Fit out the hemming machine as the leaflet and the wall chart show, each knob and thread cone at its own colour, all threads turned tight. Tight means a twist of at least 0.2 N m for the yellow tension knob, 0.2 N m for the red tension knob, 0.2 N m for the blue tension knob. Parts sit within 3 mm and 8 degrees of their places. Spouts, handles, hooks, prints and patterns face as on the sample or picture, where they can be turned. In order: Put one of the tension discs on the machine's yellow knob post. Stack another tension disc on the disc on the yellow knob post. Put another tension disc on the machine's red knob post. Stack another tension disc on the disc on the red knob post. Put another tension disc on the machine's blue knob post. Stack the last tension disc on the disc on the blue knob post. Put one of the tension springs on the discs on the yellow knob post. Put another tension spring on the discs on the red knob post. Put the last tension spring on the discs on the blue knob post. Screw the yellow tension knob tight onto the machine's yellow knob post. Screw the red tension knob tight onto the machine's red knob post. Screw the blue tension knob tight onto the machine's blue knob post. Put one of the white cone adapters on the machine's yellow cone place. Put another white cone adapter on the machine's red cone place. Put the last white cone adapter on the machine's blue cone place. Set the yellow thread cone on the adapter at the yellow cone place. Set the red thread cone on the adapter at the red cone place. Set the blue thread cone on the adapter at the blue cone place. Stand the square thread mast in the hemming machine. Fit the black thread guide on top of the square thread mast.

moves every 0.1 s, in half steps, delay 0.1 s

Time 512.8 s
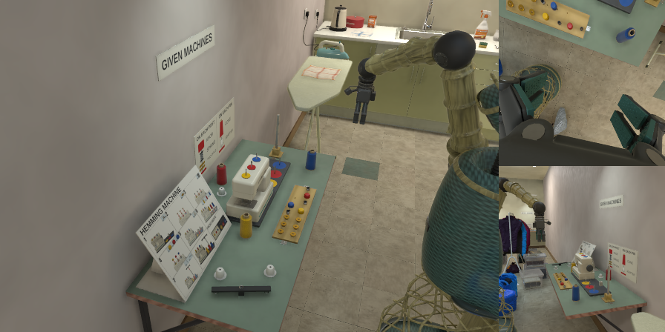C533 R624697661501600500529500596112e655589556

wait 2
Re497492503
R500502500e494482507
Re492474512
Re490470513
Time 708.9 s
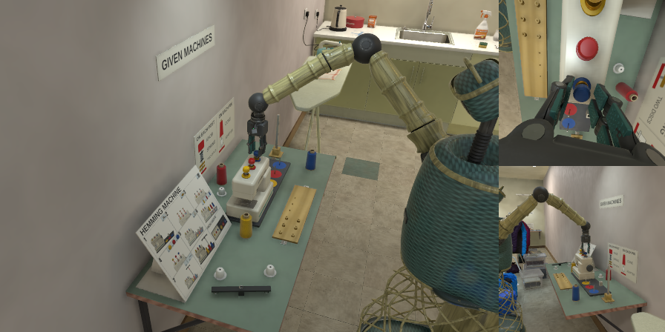C533 R509733644500600500404500529038e614617649

R502500499500420500500
R501498497501462502500
hold
R499498498500500500500
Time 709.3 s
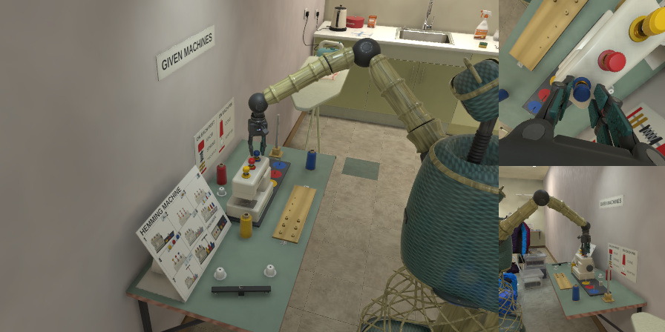C533 R509733644500600500401500483038e616621653

R500500500500500500463
hold
hold
hold
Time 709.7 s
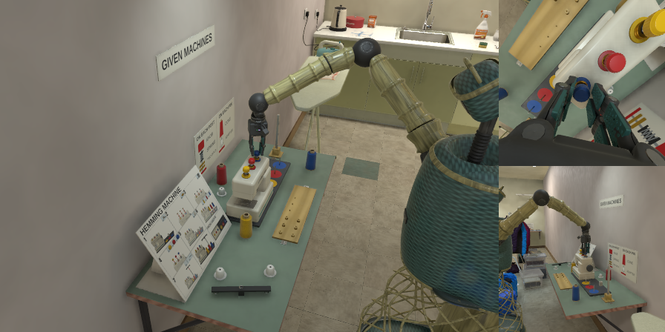C533 R509733644500600500401500483026e616621653

R499498498500526500500
R499498498500570500500e490478472
R499498498500600500500
R499498498498610501500
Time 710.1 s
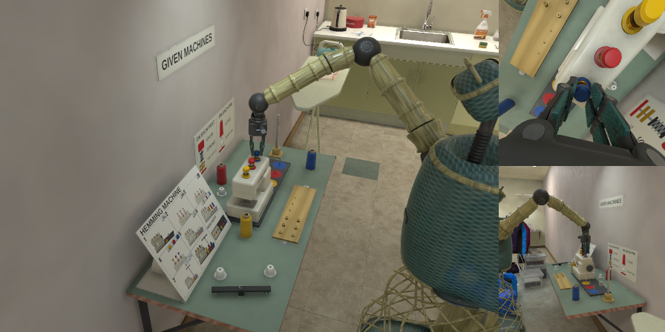C533 R509733644500600500401500517026e614617648

R499498498500610500500
R499498498500610500500
R499498498500610500500
R499498498499610498500
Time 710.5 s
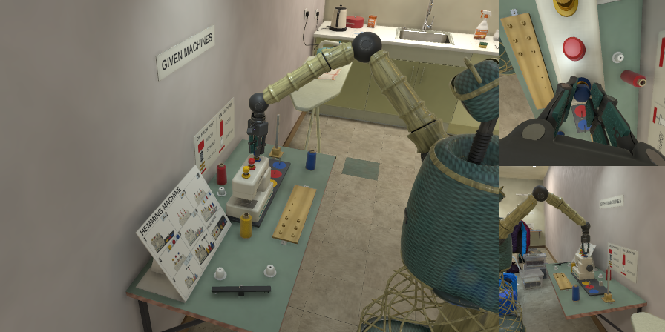C533 R509733644500600500446500584026e609609634

R499498498499610498500
R499498498499610498500e472480429
R499498498499610498500
R499498498499610498500
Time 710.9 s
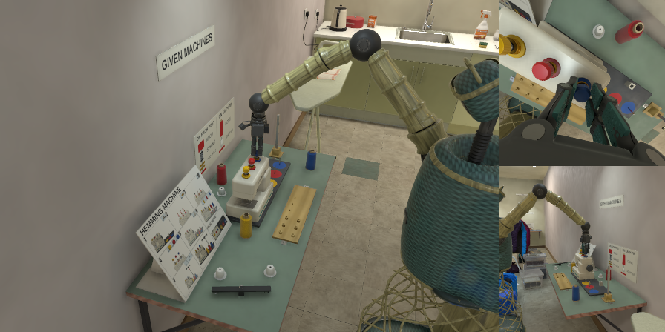C533 R509733644500600500526500597026e603604618

R499498498499610498500
R499498498500610500500
R499498498500610500500
R499498498498610501500
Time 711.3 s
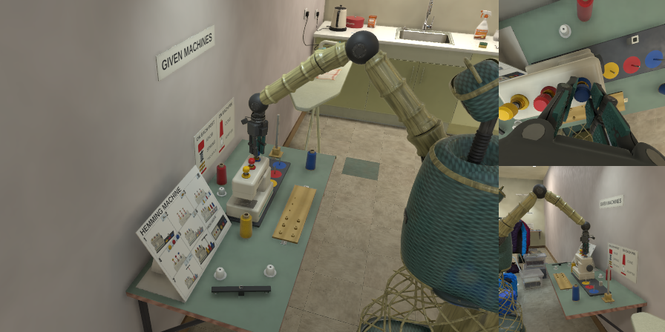C533 R509733644500600500589500546026e596603601

R499498498500610500500
R499498498500610500500
R499498498500610500500e469516433
R499498498500610500500
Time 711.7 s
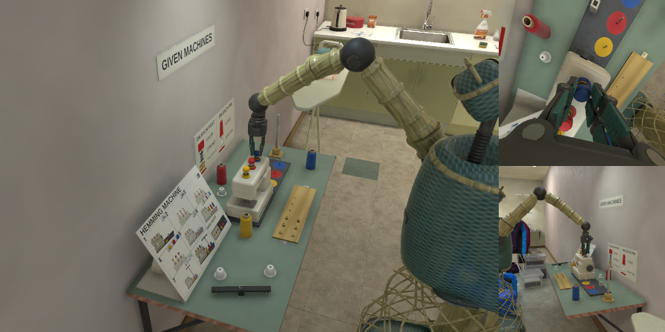C533 R509733644500600500594500466026e589606585

R499498498500610500500
R499498498500610500500
R499498498500610500500
R499498498500612500500
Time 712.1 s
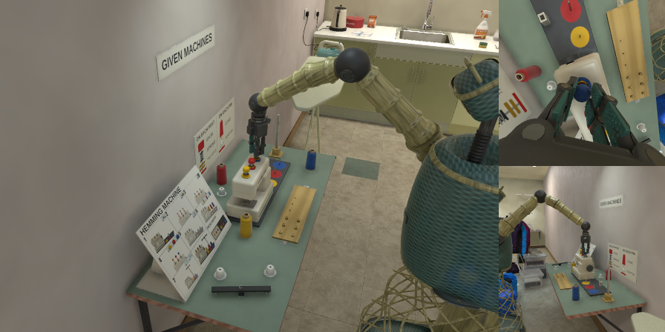C533 R509733644500600500539500408026e582612571

R499498498499614498500
R499498498499614498500
R499498498500594500500
R499498498500560500500
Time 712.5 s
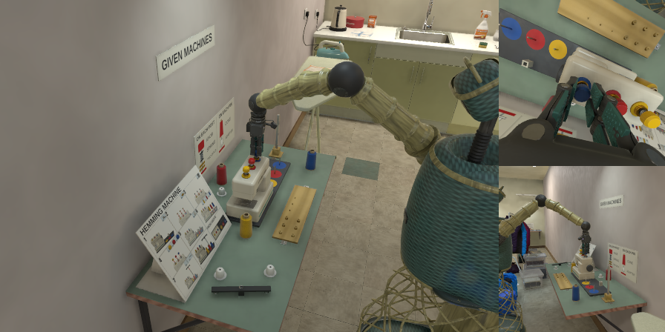C533 R509733644500600500462500407026e577620560

R499498498500532500500
hold
hold
R499498498500508500512
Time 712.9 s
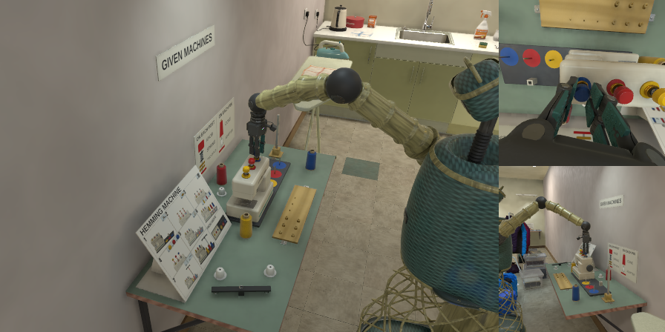C533 R509733644500600500446500416026e576621559

hold
hold
hold
R504500500
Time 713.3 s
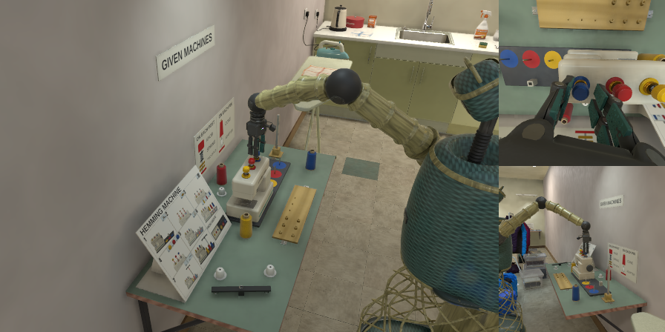C533 R508732644500600500444500417038e576621558

R503488501
R502470499
R502454499
R502444499
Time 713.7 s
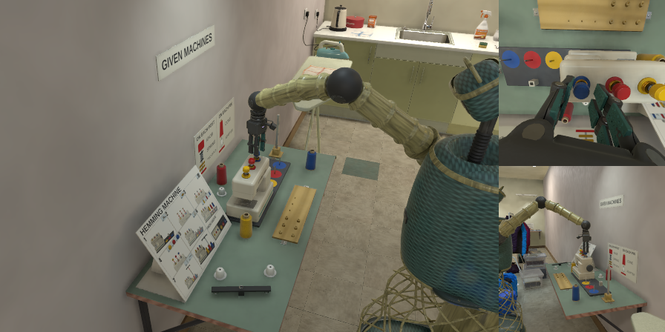C533 R509728644500600500444500417038e578619558

R500450500
R499466498e515482504
R499484498e512486508
R500494500
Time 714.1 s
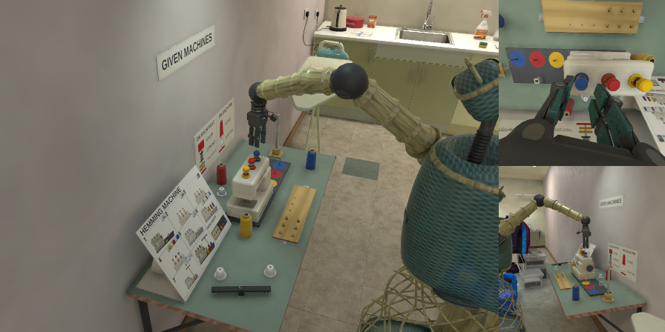C533 R509719644500600500444500417038e581615558

hold
hold
hold
Re509486516
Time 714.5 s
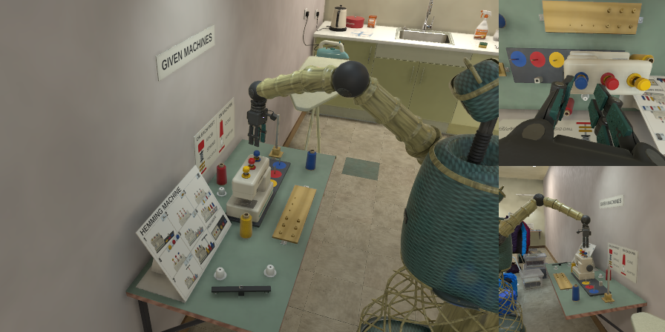C533 R509719644500600500444500417038e581615558

Re520474531
Re521472534
hold
hold
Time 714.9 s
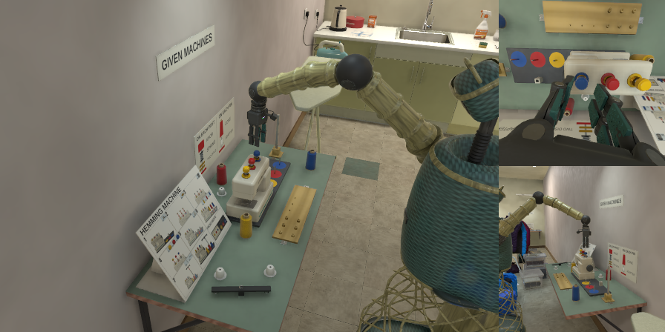C533 R509719644500600500444500417038e584610564

R499498498
R500498500
hold
hold
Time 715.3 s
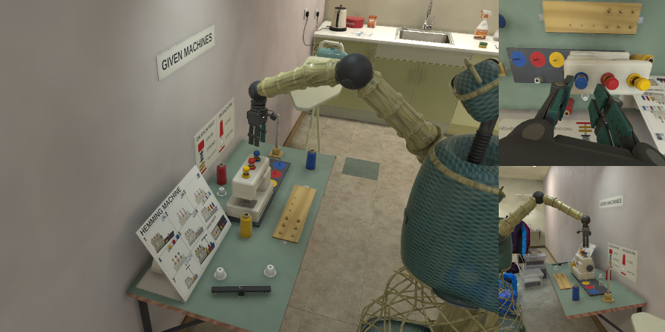C533 R509719644500600500444500417038e584610564

B503500497
B514500489
B526499478
R494506502 B531499470
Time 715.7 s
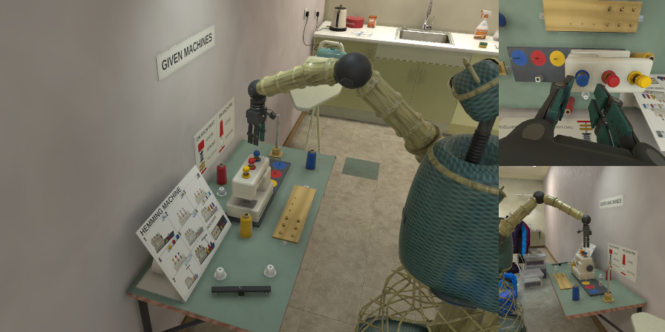C533 R506718648500600500442500418038e580610567

B524499475
R504496500 B511499485
R508490492
hold
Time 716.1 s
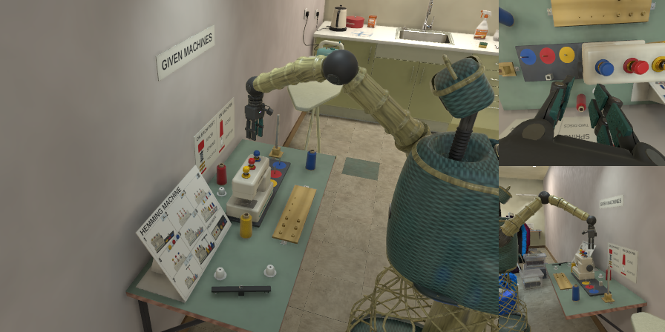C533 R507719660500600500438500421038e576610574

R498498496
hold
hold
hold
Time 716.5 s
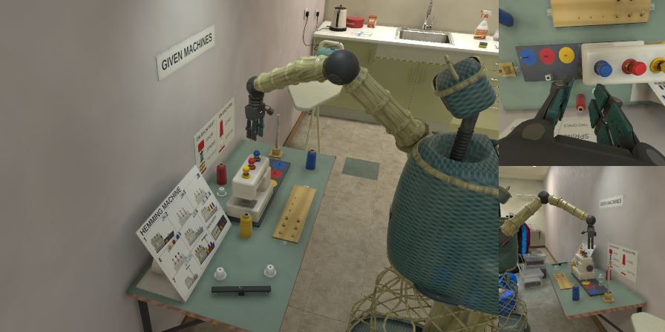C533 R506719659501600500438500421038e576610574

hold
hold
hold
B500500500
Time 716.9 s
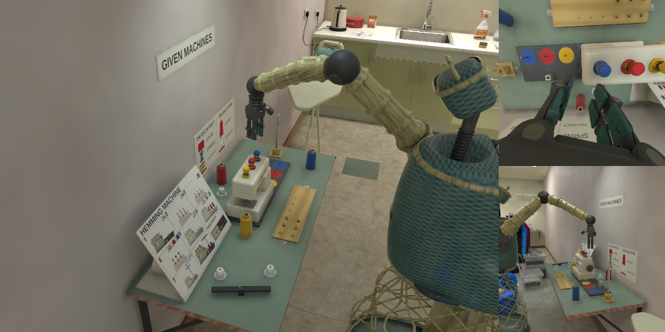C533 R506719658500600500439500421038e576610573

Re512486519
Re525474537
Re530472544
Re526476541
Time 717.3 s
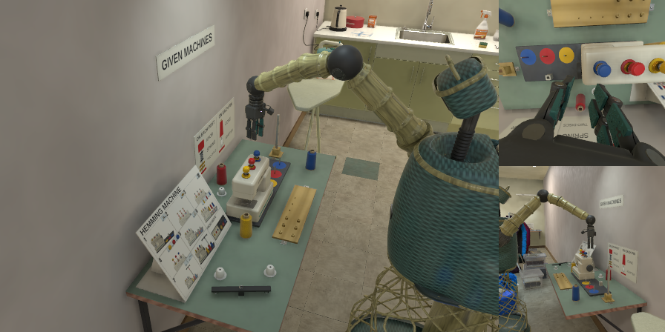C533 R507719659500600500439500421038e580606580

hold
hold
hold
hold
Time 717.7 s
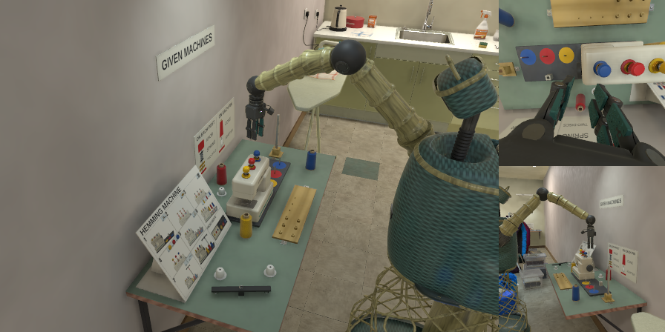C533 R506719658500600500439500421038e582605582

R501498497
R496498486500492500500
R490498472500484500500
R486496456500474500500e509490492
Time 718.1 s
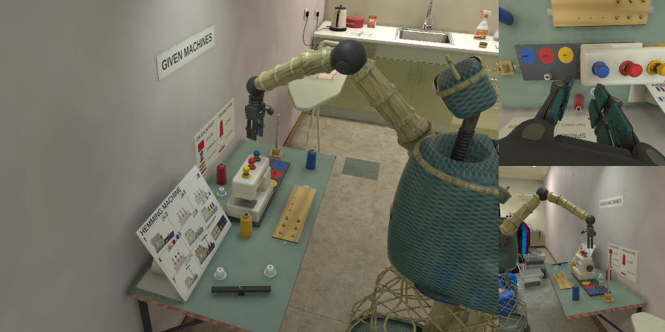C533 R505719656500600500443500418038e582604581

R481496445500466500500e512488488
R478496440500462500500e511488485
R478500438500462500500
R479502435500462500500
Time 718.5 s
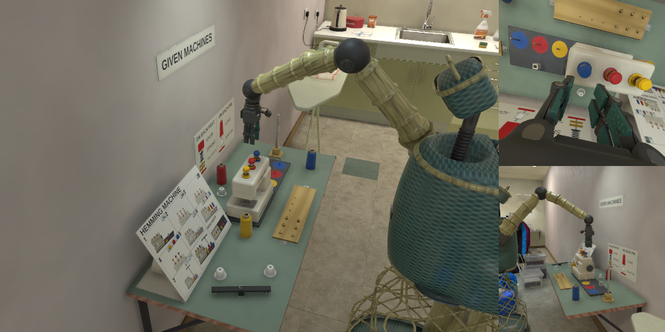C533 R501718643500600500468500405038e584602578

R480504437500462500500
R480506437498462501500
R480508439498462501500
R480510439500462500500
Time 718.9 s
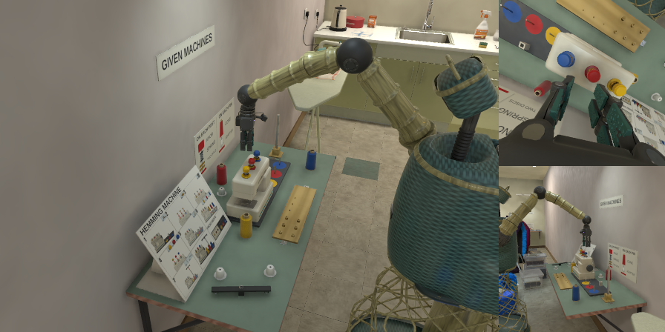C533 R496720630500600500496500400038e585601575

R480512439500462500500
R481514436500462500500
R482514438500464500500e501500497
R483516440500464500500e500502500
